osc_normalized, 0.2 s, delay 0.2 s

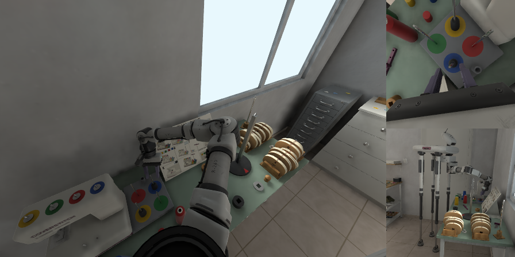R 644 102 869, -36 6 -93, 19 98 -1, 42. Base. Head -13 40. Camera 253 -20 1485, 74 -18 -64, -23 -97 0

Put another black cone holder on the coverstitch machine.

[0.056, -0.060, 0.244, 0.006, 0.007, 0.019, 0.16, 0.000, 0.000, 0.000, 0.000, 0.000]
